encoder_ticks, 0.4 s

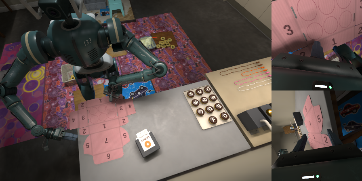R joints 39 57 -70 87 136 -34 -9, 473 -189 61, 30 81 -50, -5 -51 -86, 70. L joints 71 40 -120 132 37 -57 79, 253 77 43, 10 -29 -95, -51 -84 20, 0. Torso joints 422. Base. Camera 703 184 946, -47 9 -88, 23 97 -2
2489,2701,1254,3043,3598,1657,1949,70,2855,2500,684,3554,2471,1397,2941,0,422,0,0,2048

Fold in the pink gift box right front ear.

2360,2568,1476,2865,3699,1466,1847,70,2854,2414,675,3542,2560,1443,2865,0,421,0,0,2048
